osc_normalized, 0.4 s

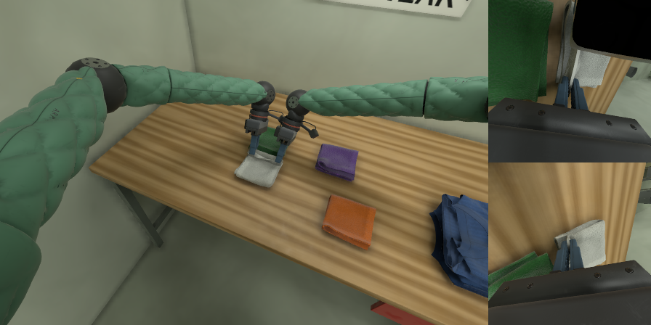R 730 -130 843, -42 27 -86, -79 35 50, 4. L 773 -38 842, -48 15 -86, -78 38 50, 7. Base. Head 0 48. Camera 146 -3 1490, 66 0 -75, 0 -100 0

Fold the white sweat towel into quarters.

[0.008, 0.002, -0.009, 0.000, 0.000, 0.000, 1.00, 0.007, 0.005, -0.003, 0.000, 0.000, 0.000, 0.86, 0.000, 0.000, 0.000, 0.000, 0.000]
